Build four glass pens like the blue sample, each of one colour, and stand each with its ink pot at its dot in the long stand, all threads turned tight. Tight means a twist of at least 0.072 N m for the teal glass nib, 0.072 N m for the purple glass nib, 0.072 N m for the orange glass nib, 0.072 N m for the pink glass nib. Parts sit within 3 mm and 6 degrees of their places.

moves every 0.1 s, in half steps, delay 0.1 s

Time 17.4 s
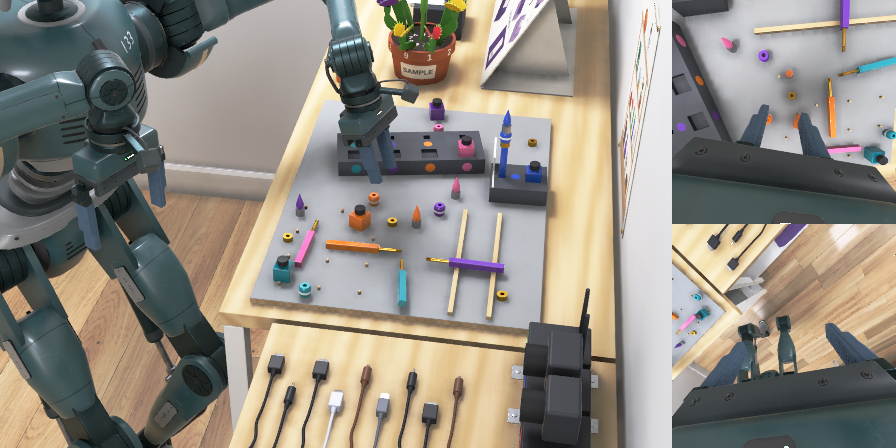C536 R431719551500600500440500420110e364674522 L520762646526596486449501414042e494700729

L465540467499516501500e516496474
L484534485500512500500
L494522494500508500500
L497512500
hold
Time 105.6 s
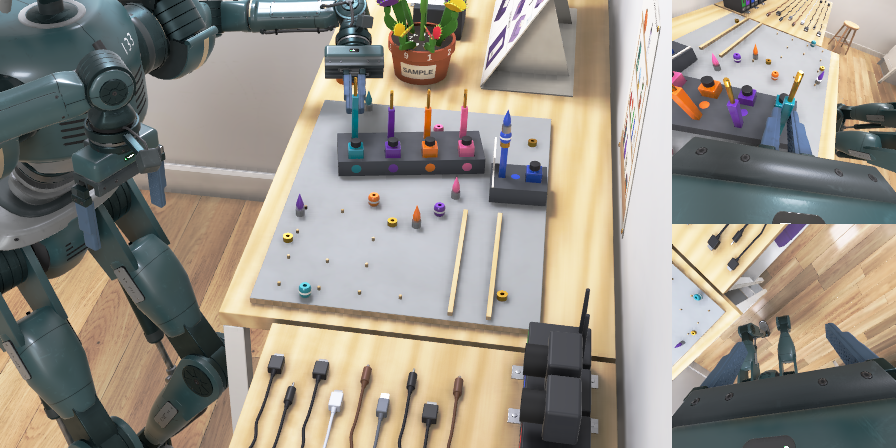C536 R431719552500600500440500420110e364675522 L510761700502549413400500497011e434740755

hold
hold
L500508500e498508496
L500514500
L500522503
L500522503
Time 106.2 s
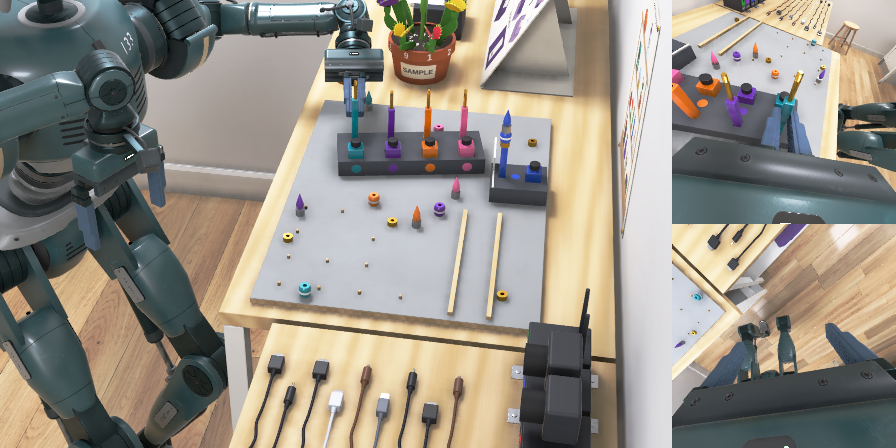C536 R431719551500600500440500420110e364674522 L510763699502549413400500497011e433741754

L500520503
L500514503
hold
hold
hold
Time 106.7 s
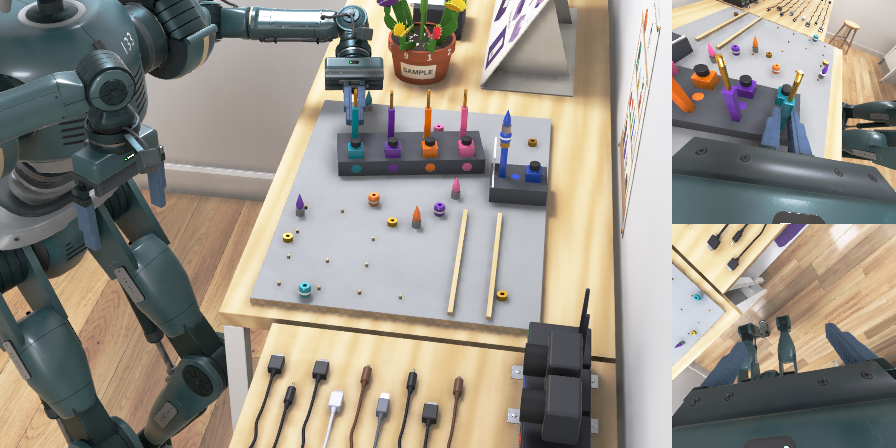C536 R431719551500600500440500420110e364674522 L510767700502549413400500497011e433742754

L500502503503500500512
hold
hold
hold
hold
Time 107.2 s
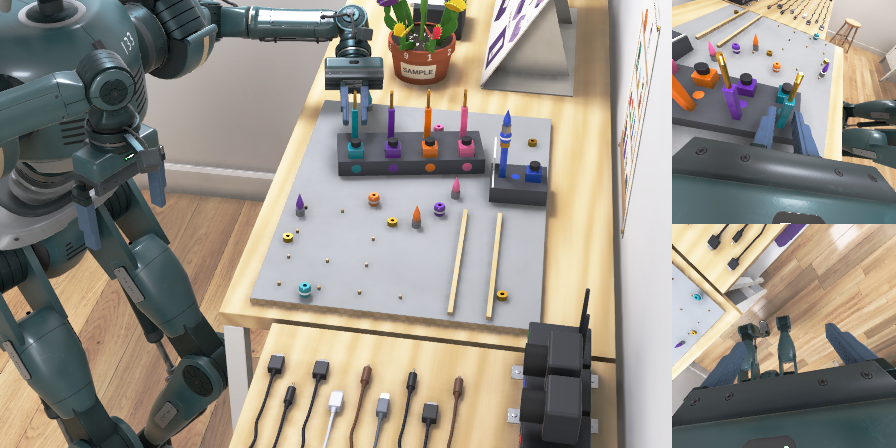C536 R431719552500600500440500420110e364674522 L510767700502550413400500497023e433742754

hold
hold
hold
hold
hold
